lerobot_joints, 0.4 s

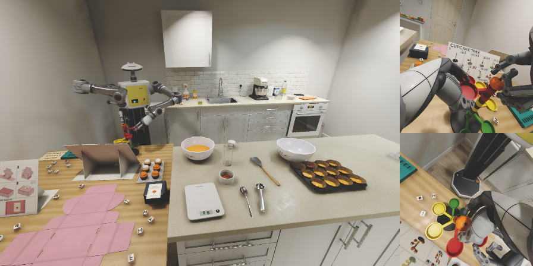R joints 93 67 -86 109 113 -82 -98, 607 -275 288, 41 -18 -89, -81 38 -45, 50, tips 13 18 134, 26 84 135, 6 84 135, -11 43 71. L joints 76 28 -77 89 80 -20 67, 655 -199 251, -39 -72 -57, -88 47 0, 49, tips 13 -16 134, 26 -81 135, 7 -83 135, -11 -44 63. Torso joints 771. Base. Camera 2029 -486 779, -75 51 -41, 57 82 -1
{"right_j1.pos": 93.0, "right_j2.pos": 67.4, "right_j3.pos": -85.7, "right_j4.pos": 108.6, "right_j5.pos": 113.2, "right_j6.pos": -81.8, "right_j7.pos": -98.1, "right_grip.pos": 48, "right_thumb_x.pos": 13.1, "right_thumb_y.pos": 17.6, "right_thumb_z.pos": 134.2, "right_index_x.pos": 26.0, "right_index_y.pos": 83.6, "right_index_z.pos": 135.4, "right_middle_x.pos": 6.4, "right_middle_y.pos": 83.8, "right_middle_z.pos": 135.1, "right_ring_x.pos": -10.7, "right_ring_y.pos": 43.4, "right_ring_z.pos": 71.3, "left_j1.pos": 75.8, "left_j2.pos": 28.3, "left_j3.pos": -77.2, "left_j4.pos": 89.2, "left_j5.pos": 79.8, "left_j6.pos": -20.0, "left_j7.pos": 67.0, "left_grip.pos": 48, "left_thumb_x.pos": 13.0, "left_thumb_y.pos": -16.3, "left_thumb_z.pos": 134.0, "left_index_x.pos": 25.8, "left_index_y.pos": -81.1, "left_index_z.pos": 135.4, "left_middle_x.pos": 6.9, "left_middle_y.pos": -82.9, "left_middle_z.pos": 135.3, "left_ring_x.pos": -10.8, "left_ring_y.pos": -43.8, "left_ring_z.pos": 63.5, "t1.pos": 771.2, "forward.pos": 0.0, "left.pos": 0.0, "turn_left.pos": 0.0}

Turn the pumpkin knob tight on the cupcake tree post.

{"right_j1.pos": 90.8, "right_j2.pos": 68.4, "right_j3.pos": -83.4, "right_j4.pos": 111.6, "right_j5.pos": 107.6, "right_j6.pos": -89.9, "right_j7.pos": -145.2, "right_grip.pos": 48, "right_thumb_x.pos": 13.0, "right_thumb_y.pos": 17.9, "right_thumb_z.pos": 134.2, "right_index_x.pos": 25.9, "right_index_y.pos": 83.4, "right_index_z.pos": 135.4, "right_middle_x.pos": 6.9, "right_middle_y.pos": 84.1, "right_middle_z.pos": 135.1, "right_ring_x.pos": -10.7, "right_ring_y.pos": 43.4, "right_ring_z.pos": 71.4, "left_j1.pos": 75.8, "left_j2.pos": 28.2, "left_j3.pos": -77.3, "left_j4.pos": 89.1, "left_j5.pos": 80.0, "left_j6.pos": -20.0, "left_j7.pos": 66.8, "left_grip.pos": 34, "left_thumb_x.pos": 13.0, "left_thumb_y.pos": -28.9, "left_thumb_z.pos": 132.0, "left_index_x.pos": 24.7, "left_index_y.pos": -75.6, "left_index_z.pos": 134.7, "left_middle_x.pos": 6.9, "left_middle_y.pos": -75.4, "left_middle_z.pos": 133.5, "left_ring_x.pos": -10.8, "left_ring_y.pos": -44.6, "left_ring_z.pos": 61.5, "t1.pos": 772.5, "forward.pos": 0.0, "left.pos": 0.0, "turn_left.pos": 0.0}
